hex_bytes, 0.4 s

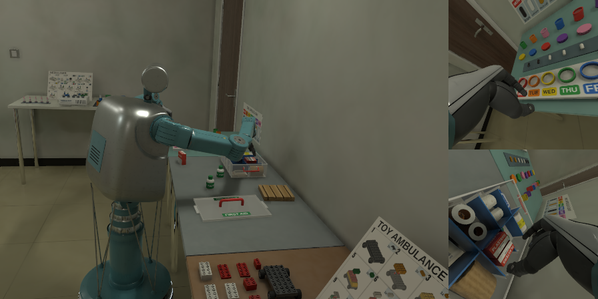R 193 591 1873, 39 91 9, -21 0 98, 44, tips 15 6 124, 15 87 126, 7 44 74. L -361 591 2386, 1 100 0, -67 0 -74, 12, tips 15 -28 124, 15 -66 126, 6 -43 74. Base. Camera 1482, 2 30 95, 100 -7 0

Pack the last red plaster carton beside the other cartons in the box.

B6595067D7C68757607E4800800800800800800800800800800800800800800800DFE800800800800800800800800800800800800
